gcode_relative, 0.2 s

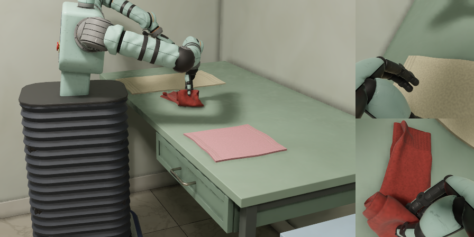R 454 6 852, -8 -43 -90, 18 88 -44, 5, tips 14 23 106, 21 40 105, 3 41 105. L 430 362 933, 0 0 -100, -96 29 0, 54, tips 13 -6 104, 18 -73 105, 3 -73 105. Base. Camera -10 -1937 1445, 20 92 -33, 98 -21 0

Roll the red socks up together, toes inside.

T1 G91 G1 X0.1 Y9.2 Z-3.8 A-7.5 B1.1 C1.6 S0.0
